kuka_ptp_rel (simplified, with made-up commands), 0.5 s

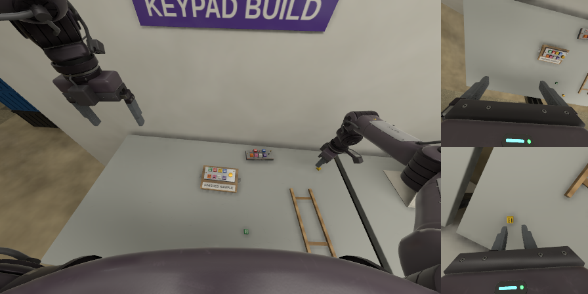R joints 75 51 -98 43 -70 7 52, 534 -513 55, 0 0 -100, -54 84 0, 30. L joints -17 141 35 109 -78 48 137, 431 274 432, 0 0 -100, 0 -100 0, 110. Torso joints 850. Base. Head 0 51. Camera 131 -2 695, 62 0 -78, 0 -100 0

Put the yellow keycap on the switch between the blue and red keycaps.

R: PTP_REL {A1 -5.21, A2 -7.34, A3 -1.29, A4 -14.47, A5 3.93, A6 5.16, A7 -1.22}
L: PTP_REL {A1 0.14, A2 -0.08, A3 0.06, A4 0.19, A5 -0.05, A6 -0.01, A7 0.11}
